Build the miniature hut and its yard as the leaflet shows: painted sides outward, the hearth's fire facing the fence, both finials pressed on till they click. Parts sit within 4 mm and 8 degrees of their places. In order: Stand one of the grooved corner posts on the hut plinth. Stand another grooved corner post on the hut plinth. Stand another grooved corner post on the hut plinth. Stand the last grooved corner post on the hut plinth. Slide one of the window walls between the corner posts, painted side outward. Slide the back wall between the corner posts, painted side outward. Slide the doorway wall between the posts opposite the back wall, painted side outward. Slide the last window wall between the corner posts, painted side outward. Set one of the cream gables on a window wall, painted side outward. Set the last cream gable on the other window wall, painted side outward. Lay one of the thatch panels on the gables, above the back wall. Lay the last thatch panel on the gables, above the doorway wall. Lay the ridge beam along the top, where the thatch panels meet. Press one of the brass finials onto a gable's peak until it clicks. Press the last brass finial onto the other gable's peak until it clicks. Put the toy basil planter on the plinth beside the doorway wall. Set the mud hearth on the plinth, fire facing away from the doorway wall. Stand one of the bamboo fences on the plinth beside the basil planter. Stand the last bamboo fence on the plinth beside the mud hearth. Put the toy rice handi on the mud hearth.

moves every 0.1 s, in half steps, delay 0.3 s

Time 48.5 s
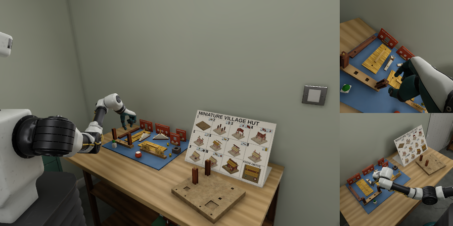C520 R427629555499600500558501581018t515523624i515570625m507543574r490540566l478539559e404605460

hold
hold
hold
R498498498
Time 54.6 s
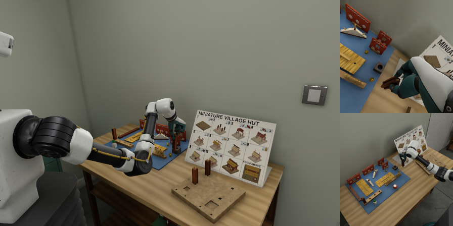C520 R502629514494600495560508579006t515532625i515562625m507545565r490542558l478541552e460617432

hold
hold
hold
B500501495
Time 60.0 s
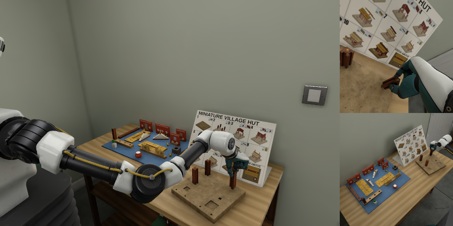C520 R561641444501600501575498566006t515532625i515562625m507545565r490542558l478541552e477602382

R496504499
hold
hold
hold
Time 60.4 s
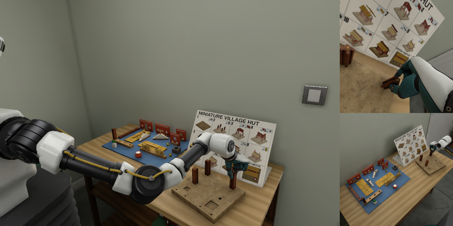C520 R561643444502600501575498566006t515532625i515562625m507545565r490542558l478541552e476602381

hold
Rt500505498i501494498
Rt500502500i500498500
Rt500499500i500501500
Rt500497500i500503500
Rt500495500i500505500
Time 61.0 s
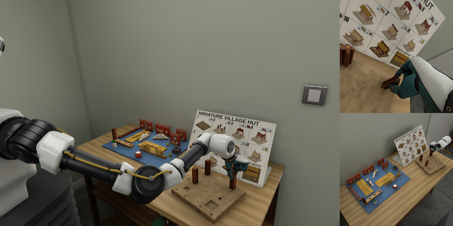C520 R561643444502600501575498566006t515532624i515562625m507545565r490542558l478541552e476603382

Rt500491500i500508500m500499503r500498503l500498502
Rt500494500i500505500m500498504r501497504l501498503
Rm499499507r500499506l501498503
Rm499500506l501500504
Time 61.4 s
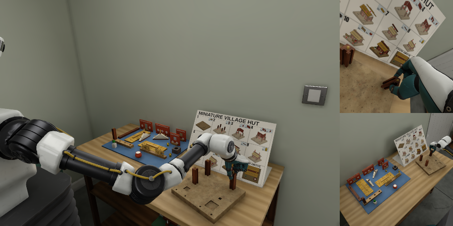C520 R561644445502600501575498566011t515529625i515565625m507545565r490542558l478541552e476603382

Rm500501505r500501503
Rm500500502r500500502l500500503
Rm500500502r500500502
hold
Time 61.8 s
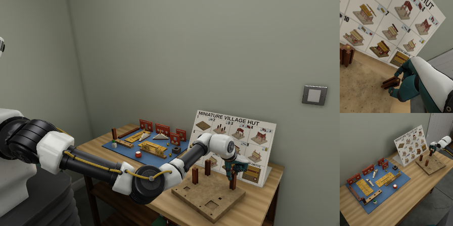C520 R561644445502600501575498566018t515524625i515570626m506543571r490540563l479539556e476603382

Rl500500501
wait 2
R496478497
R496460499
R493444503
R484442509
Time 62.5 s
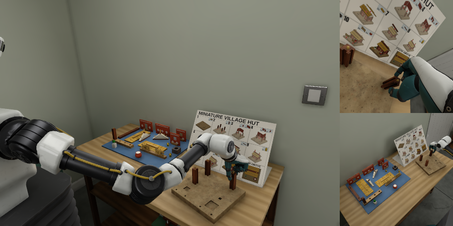C520 R561644445502600501575498566019t515523625i515570626m506543574r490540566l478539560e476603382

R465448528
R440458551
R421470569500500502500
R414476576
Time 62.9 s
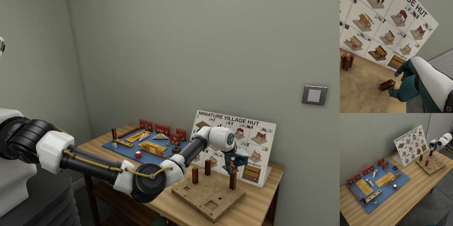C520 R560635445502600501575498566019t515523625i515570626m506543574r490540566l478539560e477600380

R411484578
R411486578500502500500
R411490578
R411490580
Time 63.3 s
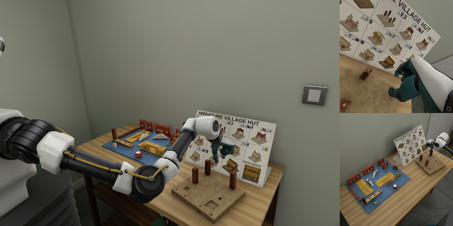C520 R547629458502600501575498566019t515523625i515570626m506543574r490540566l478539560e475604384

R411492580500500502500
R411492578
R411494578
R411496578500502500500
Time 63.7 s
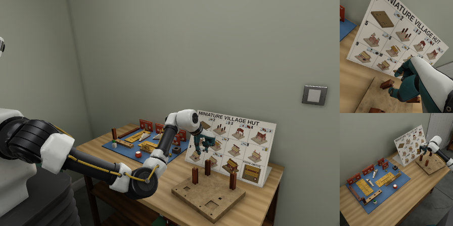C520 R530627473502600501576498565019t515523625i515570626m506543574r490540566l478539560e467614398

R411498580
R411496580
R411498578
R411498578498500502500
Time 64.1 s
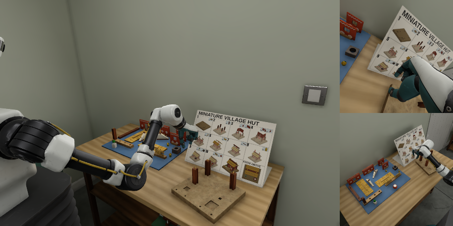C520 R513627489501600501576499565019t515523625i515570626m506543574r490540566l478539560e454620417

R413500578
R413498578500502500500
R411500578
R411500578
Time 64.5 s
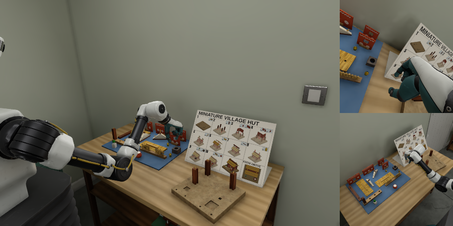C520 R495627505500600501577499564019t515523625i515570626m506543574r490540566l478539560e438620433

R416502573500500500500
R428502563
R447502546
R464500530
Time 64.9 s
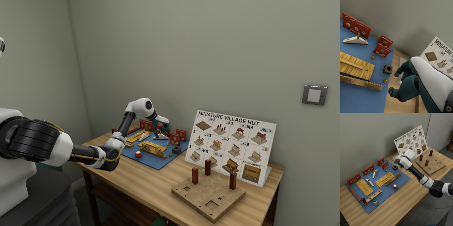C520 R478627521500600500577500563019t515523625i515570626m506543574r490540566l478539560e423616445

R481500515
hold
hold
hold
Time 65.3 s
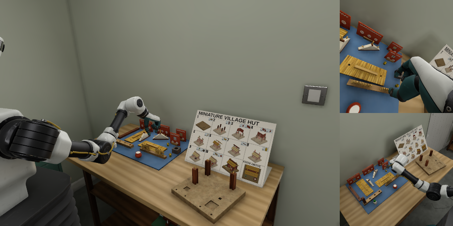C520 R467628532500600500577500563019t515523625i515570626m506543574r490540566l478539560e416611450

hold
hold
hold
R498496498
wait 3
B502503503
B506514513
R496498501 B511528527
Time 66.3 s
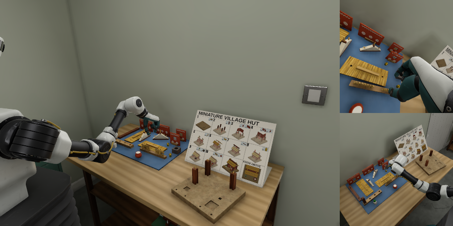C520 R467628533500600500577500563019t515523625i515570626m506543574r490540566l478539560e415611450

B516541539
B520549547
B521553551
B520550549
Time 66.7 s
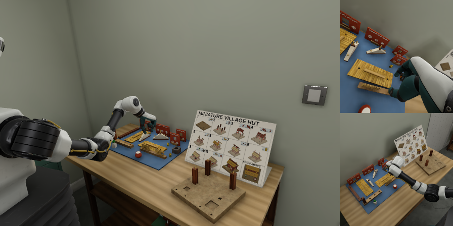C520 R458628540499600501575500566019t515523625i515570626m506543574r490540566l478539560e408610457

B517543542
B513532532
B507517518
hold
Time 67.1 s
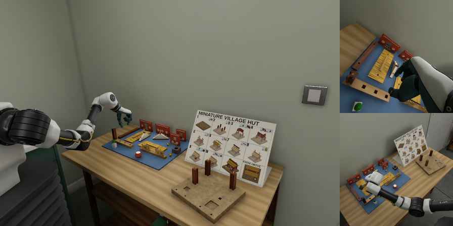C520 R415629570500600500564500577019t515523625i515570626m506543574r490540566l478539560e381611479

hold
hold
hold
hold
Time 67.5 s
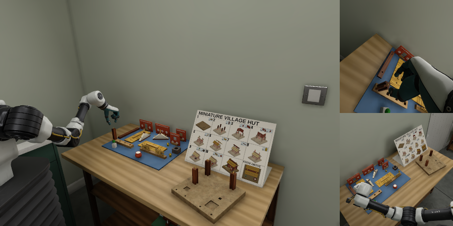C520 R397628579501600500560500580019t515523625i515570626m506543574r490540566l478539560e369611486

hold
hold
hold
hold
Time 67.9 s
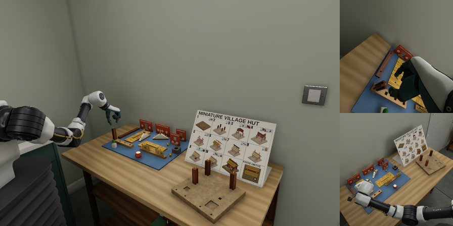C520 R399629578500600500560500580019t515523625i515570626m506543574r490540566l478539560e369611486

hold
hold
R490502500
R484508499
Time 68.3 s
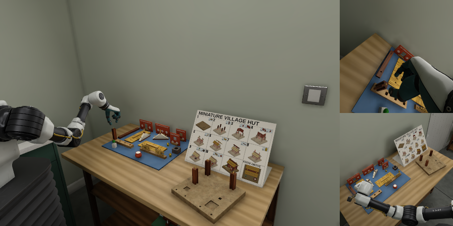C520 R399628578500600500560500580019t515523625i515570626m506543574r490540566l478539560e369611486

R486516500
R492516499
R496510497
hold
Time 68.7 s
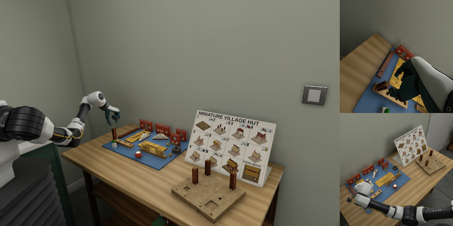C520 R398630579500600500560500580019t515523625i515570626m506543574r490540566l478539560e368611486

R498498498
hold
hold
hold
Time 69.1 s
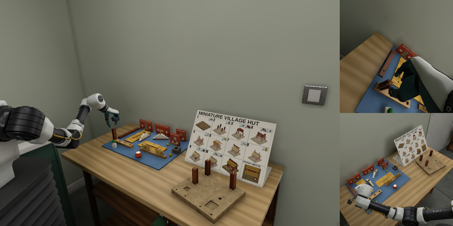C520 R397632579500600500560500580019t515523625i515570626m506543574r490540566l478539560e368612485

hold
R496496499
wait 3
R498508498
R498522498
R500536498498500500500
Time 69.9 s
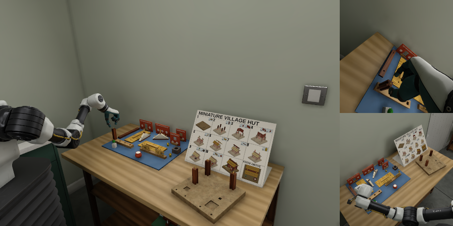C520 R397632579500600500560500580019t515523625i515570626m506543574r490540566l478539560e367612485

R500538498
R498532498
R498524498
R498510498
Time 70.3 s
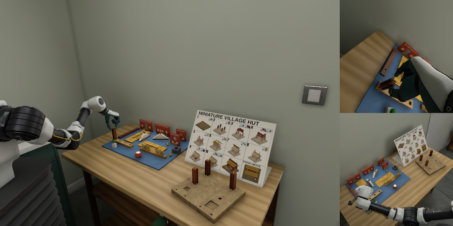C520 R397638579500600499560500580019t515523625i515570626m506543574r490540566l478539560e368613484

hold
hold
Rt500506500i499495500
hold
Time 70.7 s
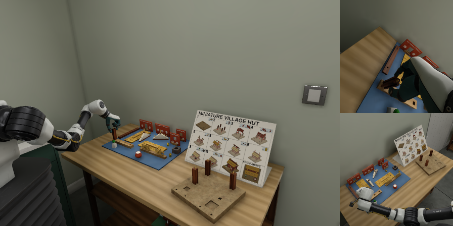C520 R397643579500600499560500580019t515523625i515570626m506543574r490540566l478539560e368615483

Ri500494500
Rt500505500i501494500
Rt500504500i501494500
Rt500504500i500494500
Rt500502499i500497499
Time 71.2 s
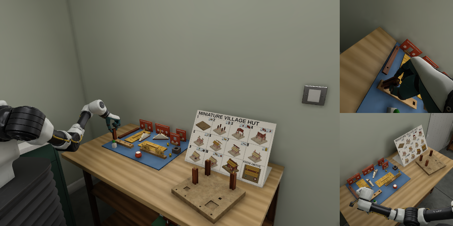C520 R397642579500600499560500580010t515529625i515565626m506543574r490540566l478539560e368615483

Rt501506498i501493498m500500498r500500498l501500499
Rt501508497i501492497m500500497r500500497l501500497
Rt501509498
Rm500500497r500500497l501500497
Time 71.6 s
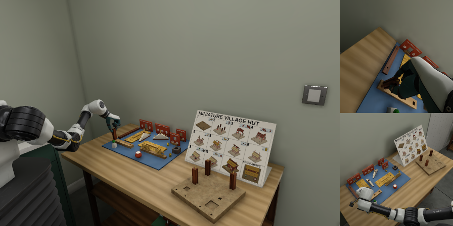C520 R397642579500600500560500580007t515530625i515562626m506543575r490540566l478539560e368615483

Rm500500497r500500497l501500497
Rm500500497
Rm500500497r500500497l500501498
R498488498
R498470498m500500497r500501498l500501499
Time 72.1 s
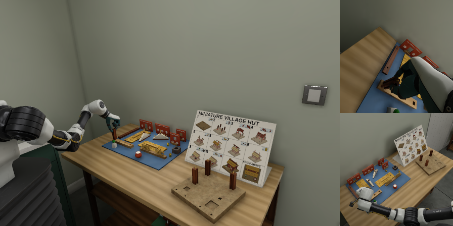C520 R397642579500600499560500580006t515531624i515561625m506543570r490540562l479539556e368615483

R503452496
R510442492500504500500m500500497r500501499l500501499
R530444481498516502500
R557450465495530503500
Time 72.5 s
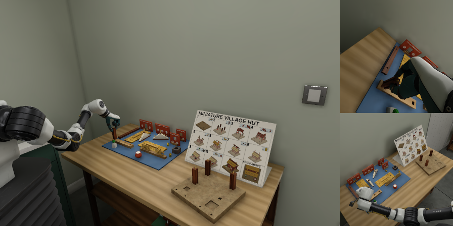C520 R397641579500600500560500580006t515531624i515561625m506544567r490540559l479540554e368615484

R581462453493540503500m500501499r500501499
R592476447493546505500
R597486444493548505500
R595492443493548505500
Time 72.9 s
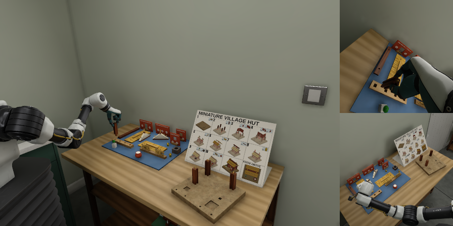C520 R403630575499600499567502574006t515531624i515561625m507544565r490541558l479541553e371612486

R589496446493546505500
R575500454493540503500
R557502465495530503500
R539502476496520501500
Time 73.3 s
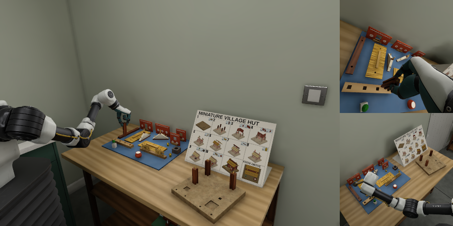C520 R422628564494600495587508548007t515532624i515561625m507545564r490542558l479541553e382612485

R523500486498512500500
hold
hold
hold
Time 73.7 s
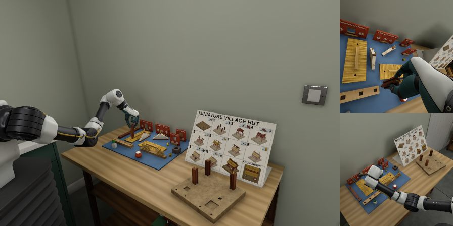C520 R435629557490599494595511528007t515532624i515561625m507545564r490542558l479541553e390610485

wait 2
B502500497
B508500487
B517500472
R500500502 B525500458
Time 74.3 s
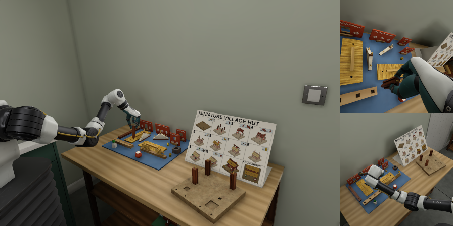C520 R436629557490599493596511525007t515532624i515561625m507545564r490542558l479541553e391610484

B532500447
B538499438
B542499431
B543499428
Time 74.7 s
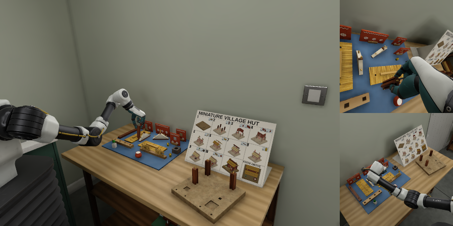C520 R447629554490599494598511518007t515532624i515561625m507545564r490542558l479541553e396610486

B543499428
R497494495500500500500t499508498 B542498431
R496494497 B538499437
B532499447
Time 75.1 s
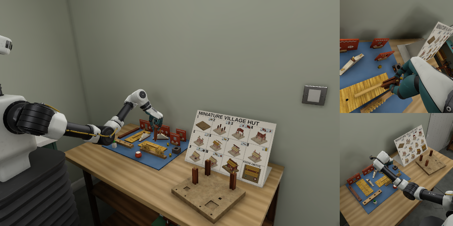C520 R475629545489599496599511498007t515532624i515561625m507545564r490542558l479541553e412610488

B525500459
B516500472
Rt502508498 B507500487
hold
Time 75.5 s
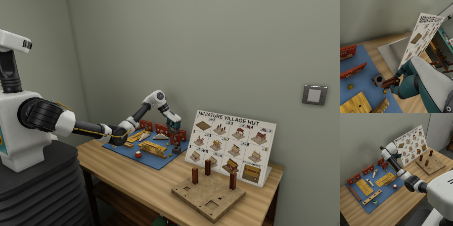C520 R500629531488599498597511479007t514532624i515561625m507545564r490542558l479541553e427610486

hold
hold
hold
hold
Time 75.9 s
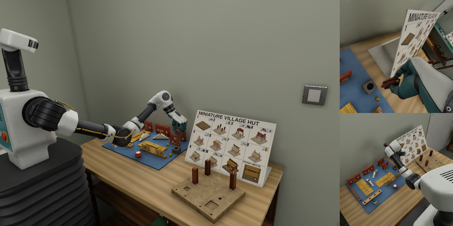C520 R506629526488599499596511474007t514532624i515561625m507545564r490542558l479541553e430611485

hold
hold
hold
hold
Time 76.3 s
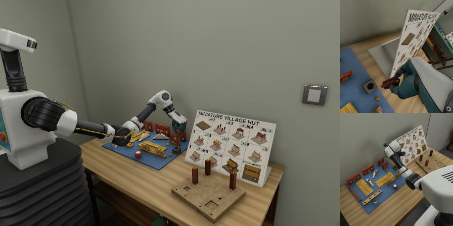C520 R506629526488599499596511475007t515531624i515561625m507545564r490542558l479541553e430610486

hold
R505496481500504500500
R513494460500508498500
R525494429500512498500
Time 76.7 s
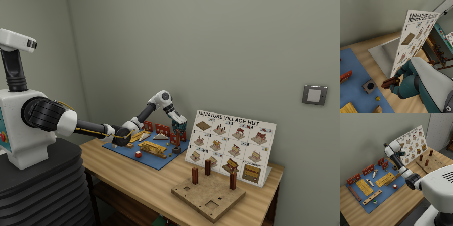C520 R506629526488599499596511475007t515531624i515561625m507545564r490542558l479541553e430610486

R534496410499516496500
R538498397499520496500
R539498395499520496500
R539498395498520498500
